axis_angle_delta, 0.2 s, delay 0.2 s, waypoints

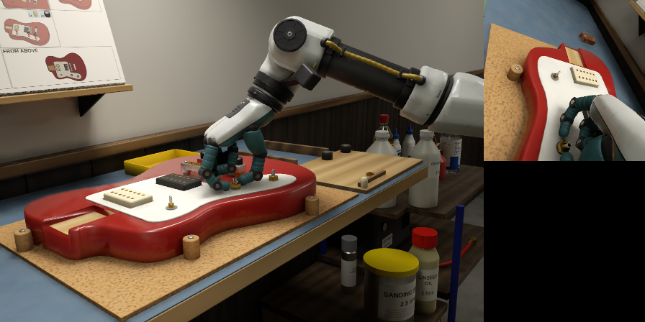R 555 -260 51, 0 0 -100, 87 50 0, 6, tips 12 32 106, 25 62 108, 7 45 69, -10 40 63, -21 40 57. Base. Camera 343 369 258, 29 -93 -24, -96 -29 -4

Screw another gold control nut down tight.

position: 0.0 0.0 0.0; gripper: 0.1; thumb: 0.1 0.9 -0.1; index: -0.1 -1.1 -0.2; middle: 0.0 0.0 -0.1; ring: 0.0 0.0 0.0; little: 0.0 0.0 0.0
base: 0.0 -0.1 0.0
